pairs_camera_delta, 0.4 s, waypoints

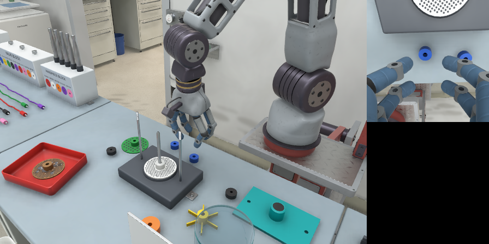R 25 35 743, 8 78 62, -78 -34 53, 37, tips 19 -26 147, 18 27 147, -18 26 146, -18 -26 146. Base. Camera 511, 0 -85 -53

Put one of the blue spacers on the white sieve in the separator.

position x=+15 y=+35 z=+36 rotation rx=-6.0 ry=-2.7 rz=+3.6 grip=+1 index index_x=+0 index_y=+0 index_z=+0 middle middle_x=+0 middle_y=+0 middle_z=+0 ring ring_x=+0 ring_y=+0 ring_z=+0 | base forward=+0 left=+0 turn_left=+0.0
